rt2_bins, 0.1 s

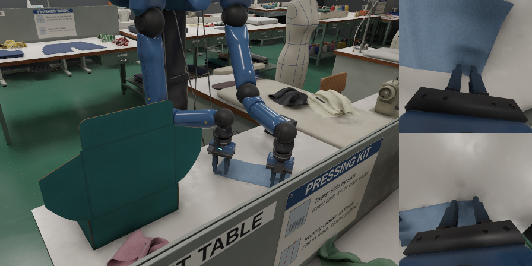R 404 -99 34, 1 -1 -100, -85 -52 -1, 36. L 583 34 14, 1 -2 -100, 85 53 0, 21. Base. Camera 1158 -789 724, -70 54 -46, 60 80 3

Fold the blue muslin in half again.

0 128 128 128 128 128 128 157 129 128 128 128 128 128 186 128 128 128
